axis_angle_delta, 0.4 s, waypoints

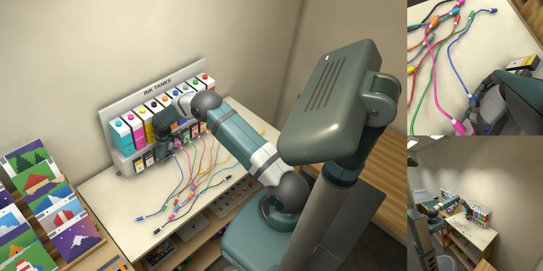R 636 -70 38, 2 -60 -80, 6 80 -60, 1, tips 19 33 107, 19 54 110, 6 46 62. Base. Camera -111 531 1197, 46 -50 -74, -73 -68 1

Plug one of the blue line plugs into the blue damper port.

position: 0.5 -0.2 0.2; rotation: -0.03 -0.55 0.83 2.3; gripper: 0.0; thumb: 0.2 2.4 -1.7; index: 0.7 -2.6 -2.5; middle: 0.0 0.0 0.0
base: 0.0 0.0 0.0
